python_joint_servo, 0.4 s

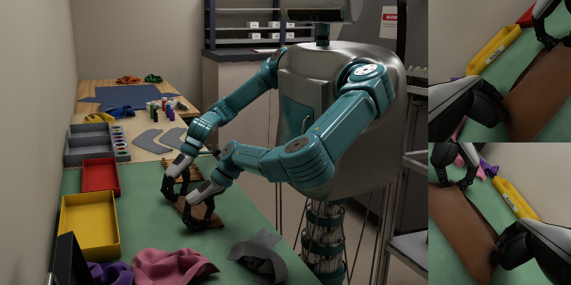R joints 47 33 -65 106 26 -68 44, 479 -96 14, -2 -1 -100, 93 37 -2, 8, tips 16 39 122, 21 60 124, 4 63 124. L joints 71 33 -98 111 26 -76 91, 457 101 13, -3 0 -100, -100 -1 3, 7, tips 16 -38 122, 21 -59 124, 4 -62 124. Torso joints 341. Base. Camera 712 1114 589, -27 -91 -31, -96 28 0
right.servo_j([0.818, 0.575, -1.136, 1.844, 0.462, -1.179, 0.770])
right.gripper.move(0.008)
right.move_thumb(0.016, 0.039, 0.122)
right.move_index(0.021, 0.060, 0.124)
right.move_middle(0.004, 0.063, 0.124)
left.servo_j([1.232, 0.570, -1.716, 1.930, 0.445, -1.327, 1.595])
left.gripper.move(0.007)
left.move_thumb(0.016, -0.038, 0.122)
left.move_index(0.021, -0.059, 0.124)
left.move_middle(0.004, -0.062, 0.124)
torso.move(0.341)
base.move(0.000, 0.000, 0.000)

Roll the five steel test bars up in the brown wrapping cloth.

right.servo_j([0.815, 0.579, -1.137, 1.844, 0.463, -1.178, 0.769])
right.gripper.move(0.000)
right.move_thumb(0.017, 0.046, 0.120)
right.move_index(0.021, 0.052, 0.122)
right.move_middle(0.004, 0.057, 0.123)
left.servo_j([1.229, 0.571, -1.717, 1.929, 0.441, -1.325, 1.597])
left.gripper.move(0.000)
left.move_thumb(0.017, -0.046, 0.120)
left.move_index(0.021, -0.053, 0.122)
left.move_middle(0.004, -0.057, 0.123)
